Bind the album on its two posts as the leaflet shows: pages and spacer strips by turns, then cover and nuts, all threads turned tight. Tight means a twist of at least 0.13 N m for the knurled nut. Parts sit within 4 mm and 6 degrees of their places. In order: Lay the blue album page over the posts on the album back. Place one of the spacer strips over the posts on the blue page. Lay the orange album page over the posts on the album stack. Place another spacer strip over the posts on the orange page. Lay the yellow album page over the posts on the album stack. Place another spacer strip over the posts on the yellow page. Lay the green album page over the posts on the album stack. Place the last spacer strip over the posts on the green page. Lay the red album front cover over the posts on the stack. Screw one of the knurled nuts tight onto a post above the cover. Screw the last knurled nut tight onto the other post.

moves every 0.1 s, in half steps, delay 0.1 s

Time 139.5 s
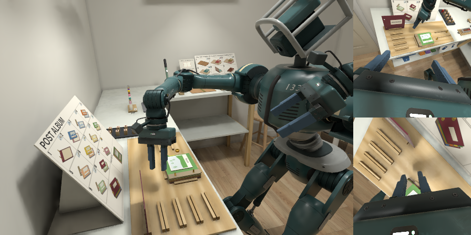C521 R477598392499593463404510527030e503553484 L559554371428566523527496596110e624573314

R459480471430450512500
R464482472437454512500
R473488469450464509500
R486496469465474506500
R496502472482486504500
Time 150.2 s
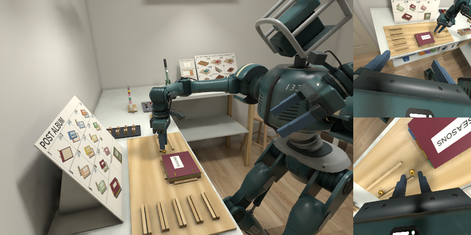C521 R481609447500600501481501402031e506564516 L559554371428566523527496596110e624573314

R503532500
R502524501498500499470
hold
R500504500500500500500
R500500500
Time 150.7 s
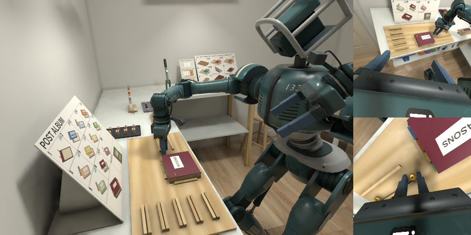C521 R481615447500600500481500402019e506567517 L559554371428566523527496596110e624573314

hold
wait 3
R502490497500496500500
R507476491500490500500
R516464472500474500500
R528460454500454500500
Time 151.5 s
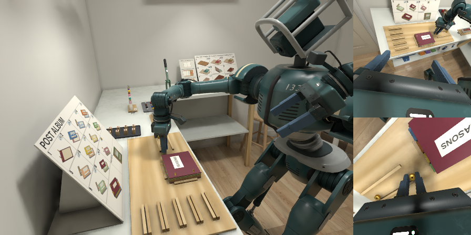C521 R482613447499600500485500401016e506566517 L559554371428566523527496596110e624573314

R544466433500428500500
R554476418500410500500
R561486408500398500500
R562490407499394502500
R561492408499396502500
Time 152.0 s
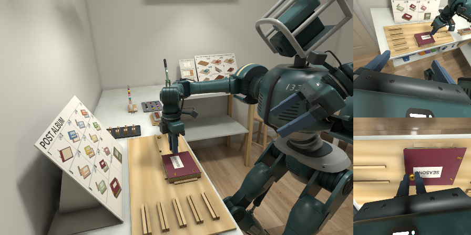C521 R493605428500600500551500414016e503563500 L559554371428566522527496596110e624573314

R558496413499404502500
R548500426500420500500
R537504443500440500500
R524506463498464499500
R512506481497482500500
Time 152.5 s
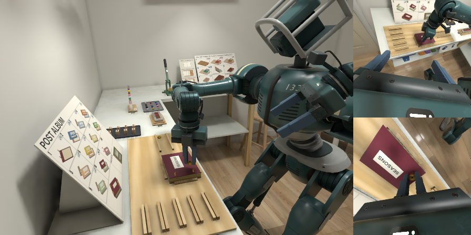C521 R507604406499600500597501476016e504562480 L559554371428566522527496596110e624573314

R505504494
hold
hold
hold
R500504500503500500500
R500508500
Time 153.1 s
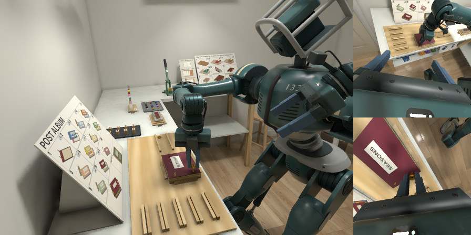C521 R508605404499600499599501484016e505562478 L559554371428566523527496596110e624573314

R500510500
R500510500
R500510500
R500510500500508500500
R500508500500548500500
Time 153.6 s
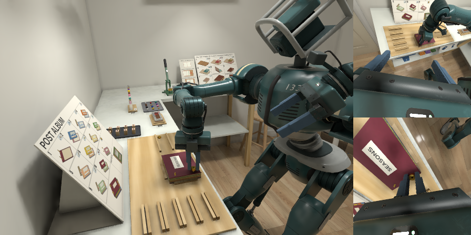C521 R508608404499600500599501484016e505563477 L559554371428566523527496596110e624573314

R500504500500592500500
R500502500500616500500
R498502499500620500500
R498502499500620500500
R498502499500620500500
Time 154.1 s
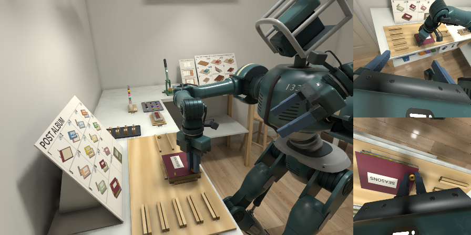C521 R508609404499600501549501413016e505565477 L559554371428566523527496596110e624573314

R498502499500618500500
R497502500500618500500
R497502500502620501500
R497502500502620501500
R497502500500620500500
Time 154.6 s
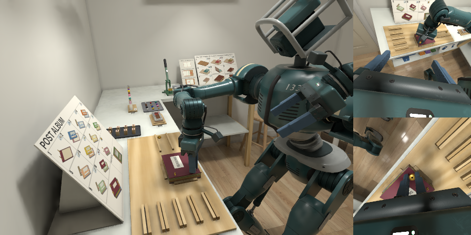C521 R508609404499600500454500411016e505566477 L559554371428566523527496596110e624573314

R497502500500620500500
R499502502500620500500e500500500
R499502502500620500500e499492502
R499502502500620500500
R499502502500620500500
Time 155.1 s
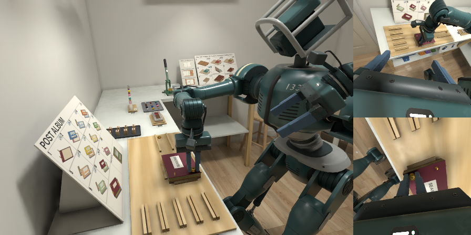C521 R508609404499600500400499501016e505566477 L559554371428566523527496596110e624573314

R500502503500620500500
R500502503500618500500
R500502503501618498500
R502502501501620498500
R502502501500620500500e498488503
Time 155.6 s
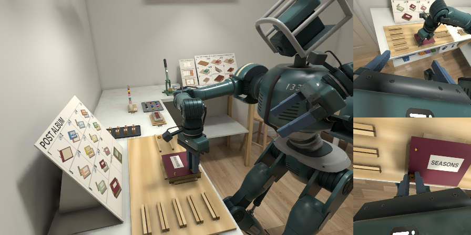C521 R508609404499600500456499590016e505567477 L559554371428566523527496596110e624573314

R502502501500620500500
R502502501501618498500
R502502501501618498500
R503502500500620500500
R501502498500612500500
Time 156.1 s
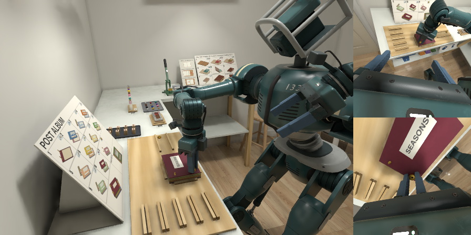C521 R508609404499600500569500573016e505567477 L559554371428566523527496596110e624573314

R501502498501570498500
R501502498500526500500
hold
hold
R501502498500450500510
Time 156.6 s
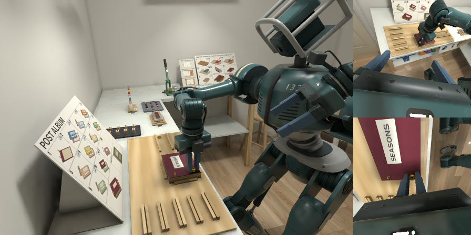C521 R508609404499600501593501537016e505568477 L559554371428566523527496596110e624573314

R501502498500400500509
R500502497500378500500
R498498499500378500500
R500498500500380500500
R500500500500380500500
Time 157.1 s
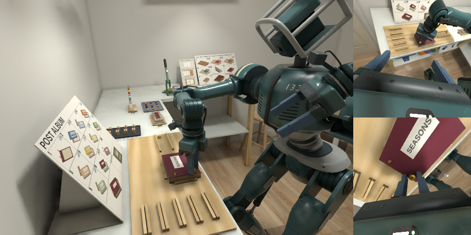C521 R508609404499600501538499593025e505566477 L559554371428566523527496596110e624573314

R500500500500378500500
R500500500500378500500
R500500500500380500500
R500500500501380498500
R500500500501380498500
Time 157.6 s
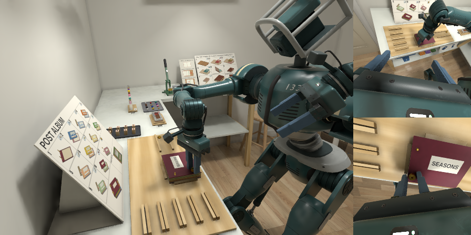C521 R508609404499600501426498567025e505564477 L559554371428566523527496596110e624573314

R500500500498378499500
R500500500498378499500
R500498500500380500500
R500498500500380500500
R500500500500380500500
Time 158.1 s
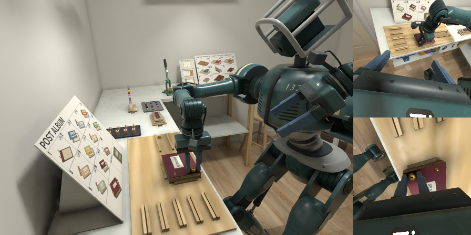C521 R508609404499600501407499462025e505562477 L559554371428566523527496596110e624573314

R500500500500380500500
R500500500500378500500
R500500500501378498500
R500500500501380498500
R500500500500380500500
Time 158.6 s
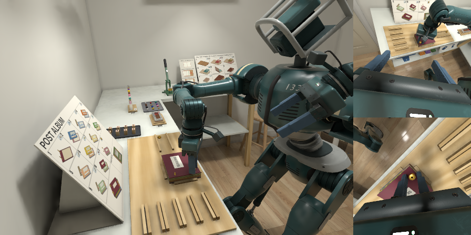C521 R508609404499600501493501400025e505561477 L559554371428566523527496596110e624573314

R500500500498378499500
R500500500500380500500
R500500500500396500475
R500500500500478500500
R500500500500568500500
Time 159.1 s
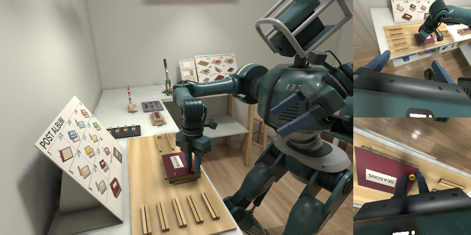C521 R508609404499600501578501437021e505560478 L559554371428566523527496596110e624573314

R500500500500612500500
R500500500500620500500
R500500500500622500500
R500500500500622500500
R500500500500620500500
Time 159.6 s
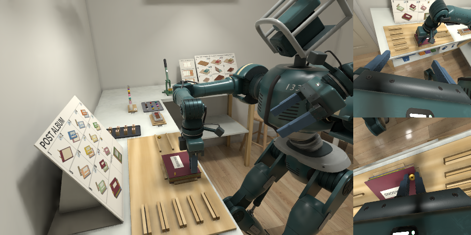C521 R508609404499600500501500400015e505561478 L559554371428566523527496596110e624573314

R500500500500620500500
R500500500500620500500
R500500500500622500500
R500500500500622500500
R500500500500620500500
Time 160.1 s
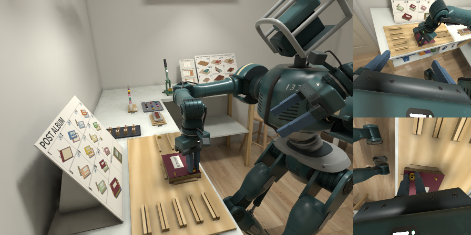C521 R508609404499600500411499455015e505562478 L559554371428566523527496596110e624573314

R500500500500620500500
R500500500500622500500
R500500500500622500500
R500500500500620500500
R500500500500620500500
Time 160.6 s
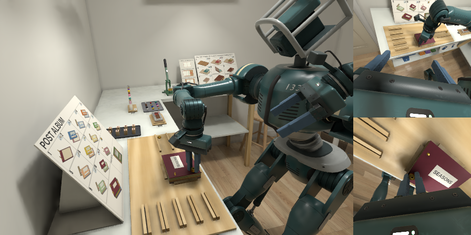C521 R508609404499600500421499561015e505563477 L559554371428566523527496596110e624573314

R500500500500620500500
R500500500500622500500
R500500500500622500500e502516497
R500500500500620500500
R500500500500620500500
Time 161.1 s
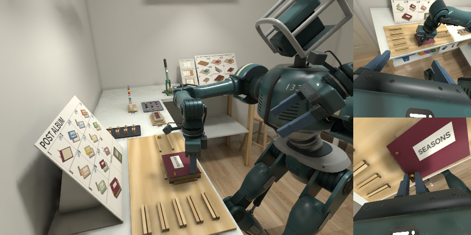C521 R508609404499600501520500598015e505565477 L559554371428566523527496596110e624573314

R500500500500620500500
R500500500500614500500
R500500500500572500500
R500500500500526500500
hold
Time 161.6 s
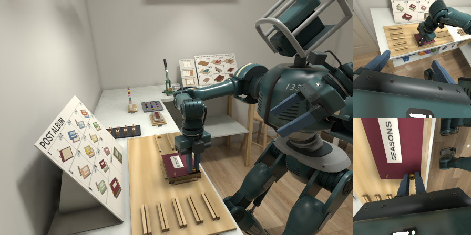C521 R508609404499600501592501539015e505568477 L559554371428566523527496596110e624573314

hold
R500500500500450500510
R500500500500400500500
R500500500500382500500
R499500502500380500500
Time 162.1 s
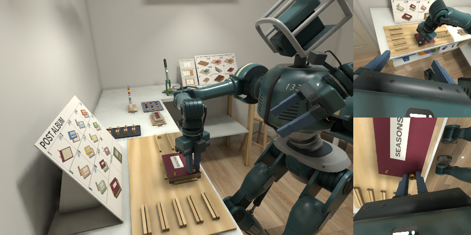C521 R508609404499600501574500568025e505567477 L559554371428566523527496596110e624573314

R500500500500380500500
R500500500500378500500
R500500500500378500500
R500500500500380500500
R500498500500380500500
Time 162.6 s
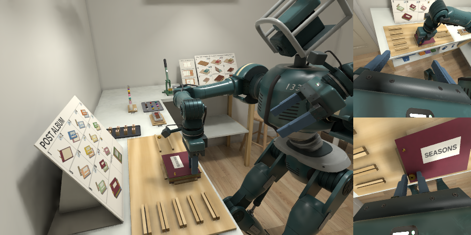C521 R508609404499600501472499596025e505565477 L559554371428566523527496596110e624573314

R500498500500380500500
R500500500501378498500
R500502500501378498500
R500500500498380499500
R500498500498380499500
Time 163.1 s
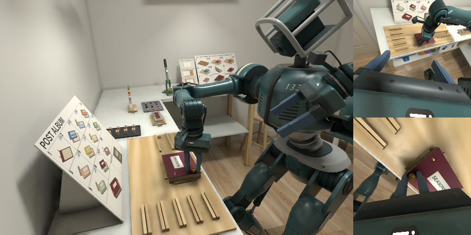C521 R508609404499600501401499517025e505563477 L559554371428566523527496596110e624573314

R500498500500380500500
R500500500500378500500
R500500500500378500500
R500500500500380500500
R500500500500380500500
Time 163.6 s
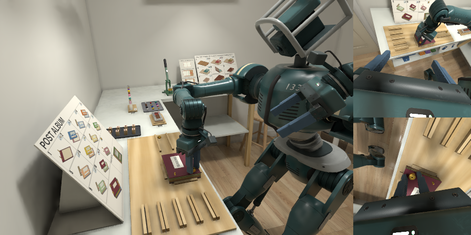C521 R508609404499600501442500419025e505561477 L559554371428566523527496596110e624573314

R500500500501380498500
R500500500501380498500
R500500500498378499500
R500500500498378499500
R500500500500396500475
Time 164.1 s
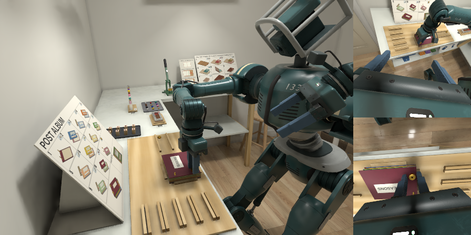C521 R508609404499600501547501412025e505561478 L559554371428566523527496596110e624573314

R500500500500478500500
R500500500500568500500
R500500500502612501500
R500500500502620501500
R500500500500622500500
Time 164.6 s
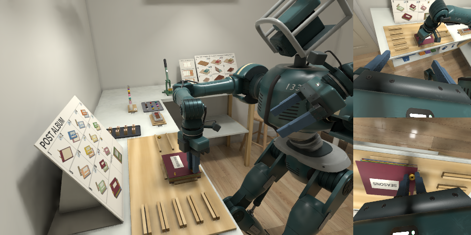C521 R508609404499600501534501406016e505561477 L559554371428566523527496596110e624573314

R500500500500622500500
R500500500500622500500
R500500500502620501500
R499500502502620501500
R500500500500622500500
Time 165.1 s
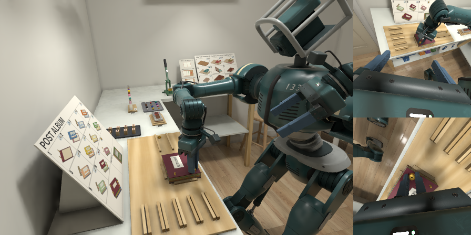C521 R508609404499600501439500421016e505561477 L559554371428566523527496596110e624573314

R500500500500622500500
R500500500500620500500
R500500500500620500500
R500500500500622500500
R500500500500622500500
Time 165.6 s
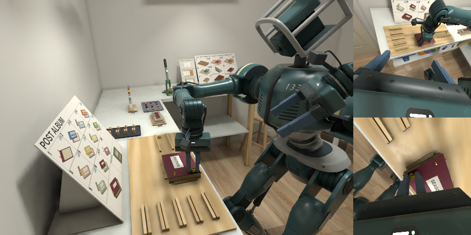C521 R508609404499600501402499520016e505562477 L559554371428566523527496596110e624573314

R500500500500620500500
R500500500500620500500
R500500500500620500500e501512498
R500500500500620500500
R500500500500622500500
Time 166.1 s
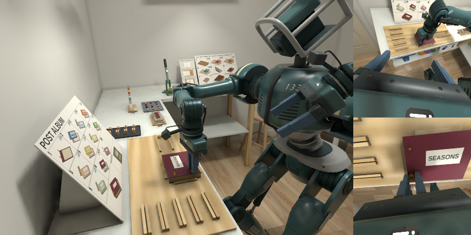C521 R508609404499600500475499597016e505564477 L559554371428566523527496596110e624573314

R500500500500622500500
R500500500500620500500
R501500498500620500500
R501500498500614500500
R500500500500572500500
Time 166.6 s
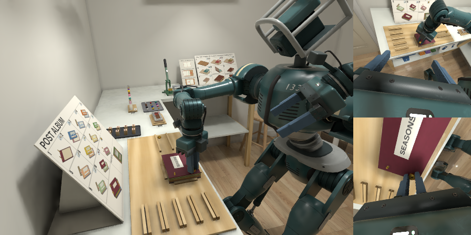C521 R508609404499600500576500565016e505566477 L559554371428566523527496596110e624573314

R500500500500526500500
hold
hold
R500500500500450500510
R500500500500400500509
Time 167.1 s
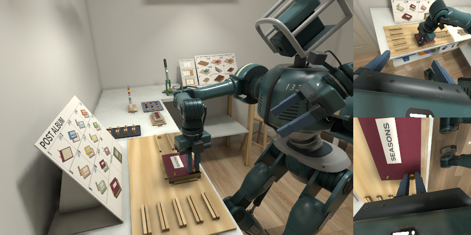C521 R508609404499600500593501538016e505567477 L559554371428566523527496596110e624573314

R500500500500382500500
R500500500500380500500
R500500500500378500500
R500500500500378500500
R500500500500380500500
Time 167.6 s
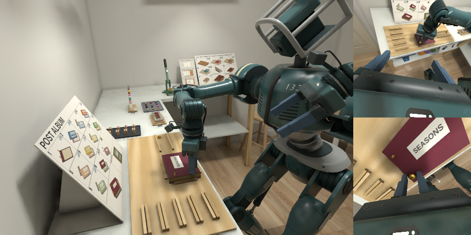C521 R508609404499600500516500599025e505565477 L559554371428566523527496596110e624573314

R500500500500380500500
R500500500500380500500
R500500500500378500500
R500500500500378500500
R500500500500380500500
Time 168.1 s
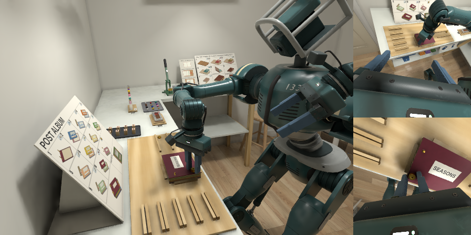C521 R508609404499600501418499558025e505563477 L559554371428566523527496596110e624573314

R500500500500380500500
R500500500500380500500
R500500500500378500500
R500500500501378498500
R500500500501380498500
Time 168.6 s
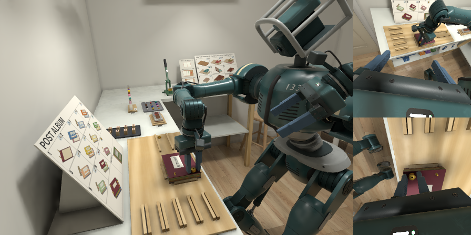C521 R508609404499600501418499442025e505561477 L559554371428566523527496596110e624573314

R500500500498380499500
R502500501498378499500
R500500500500378500500
R500500500500380500500
R500500500500380500500
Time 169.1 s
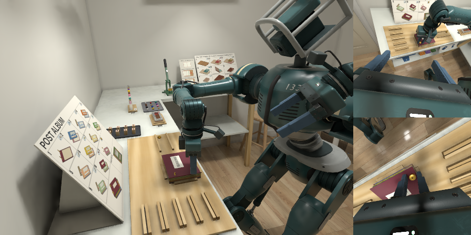C521 R508609404499600500505500400025e505561478 L559554371428566523527496596110e624573314

R499500502500380500500
R500500500500396500475
R500500500500478500500
R500500500500566500500
R500500500500612500500
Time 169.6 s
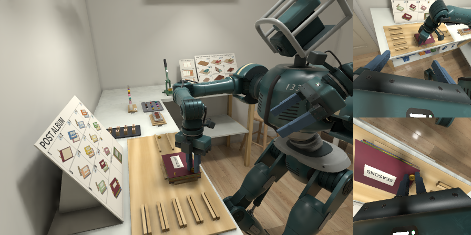C521 R508609404499600500576501435016e504560478 L559554371428566523527496596110e624573314

R500500500500622500500
R500500500500622500500
R500500500500620500500
R499500502500620500500
R499500502500622500500
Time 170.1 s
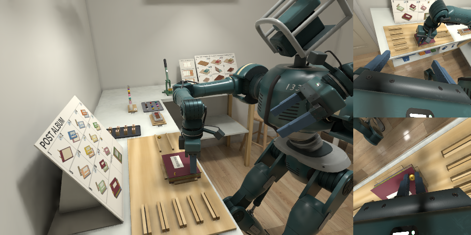C521 R508609404499600500479500402015e505561478 L559554371428566523527496596110e624573314

R500500500500622500500
R500500500500620500500
R500500500500620500500
R500500500500622500500
R500500500500622500500
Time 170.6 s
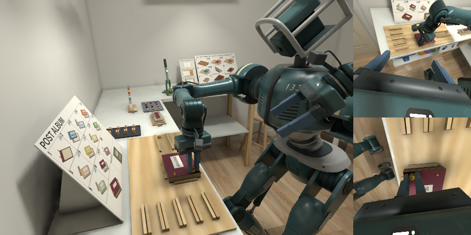C521 R508609404499600500403499476015e505562478 L559554371428566523527496596110e624573314

R500500500500620500500
R500500500500620500500
R503500500500620500500
R503500500500620500500e502514494
R500500500500622500500
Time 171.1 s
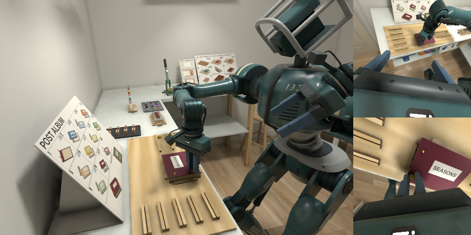C521 R508609404499600500436499577015e505563477 L559554371428566523527496596110e624573314

R500500500500622500500
R500500500500620500500
R500500500500620500500
R500500500500622500500
R500500500500622500500
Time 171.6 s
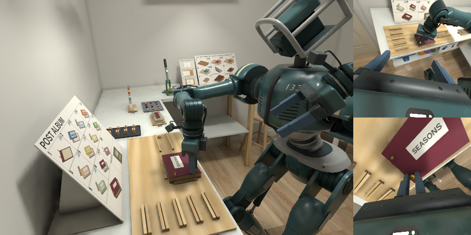C521 R508609404499600501540500591015e505566477 L559554371428566523527496596110e624573314

R498500499500612500500
R498500499500570500500
R500500500500526500500
hold
hold
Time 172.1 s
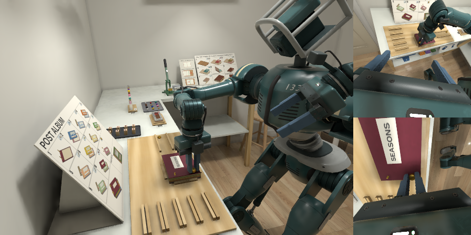C521 R508609404499600501592501538015e505567477 L559554371428566523527496596110e624573314

R500500500500452500510
R500500500500404500500
R500500500500384500500
R500500500500384500500
R500500500500384500500
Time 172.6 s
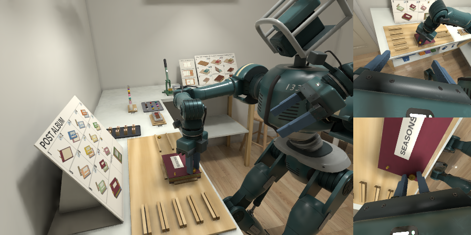C521 R508609404499600501558500581025e505566477 L559554371428566523527496596110e624573314

R500500500500384500500
R500500500500382500500
R500500500500382500500
R500498500500384500500
R500498500500384500500
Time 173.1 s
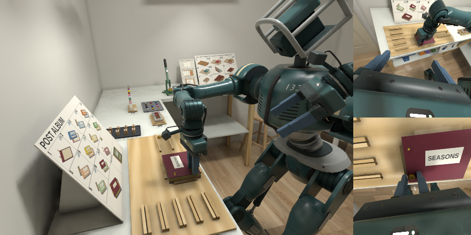C521 R508609404499600501456499590025e505564477 L559554371428566523527496596110e624573314

R500500500501382498500
R500502500501382498500
R500500500498384499500
R500498500498384499500
R500500500500382500500
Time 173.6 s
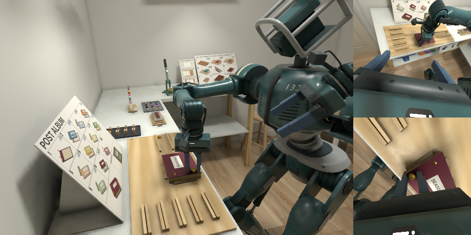C521 R508609404499600501400499504025e505563477 L559554371428566523527496596110e624573314

R501500498500382500500
R500500500500384500500
R500500500500384500500
R500500500500382500500
R500500500500382500500
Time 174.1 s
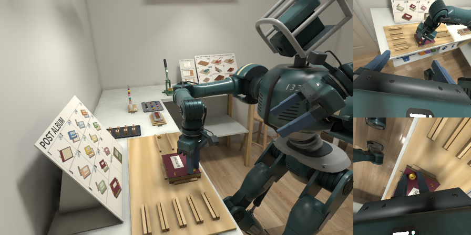C521 R508609404499600501450500414025e505561477 L559554371428566523527496596110e624573314

R500500500501382498500
R500500500501384498500
R500500500500384500500
R500500500498382499500
R500498500500382500500
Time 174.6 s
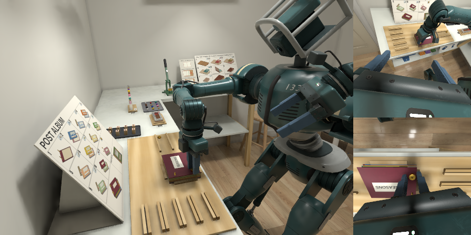C521 R508609404499600501553501415025e505561477 L559554371428566523527496596110e624573314

R500498500500400500475
R500500500500480500500
R499502502500566500500
R499502502500608500500
R499502502500618500500
